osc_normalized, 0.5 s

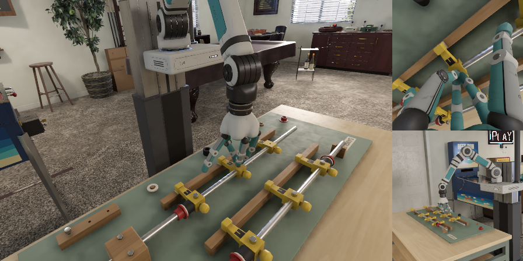R 564 -188 86, 1 0 -100, 100 0 1, 0, tips 0 -8 147, 102 -33 138, 7 3 149, -5 3 150, -101 -33 138. Base. Camera 865 -600 452, -67 58 -47, 67 74 -6

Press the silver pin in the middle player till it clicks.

[-0.006, 0.003, -0.019, 0.000, 0.000, 0.000, 1.00, 0.000, -0.007, -0.005, 0.000, 0.000, 0.000, 0.006, 0.002, 0.000, -0.006, 0.010, 0.004, 0.000, 0.000, 0.000, 0.000, 0.000, 0.000]
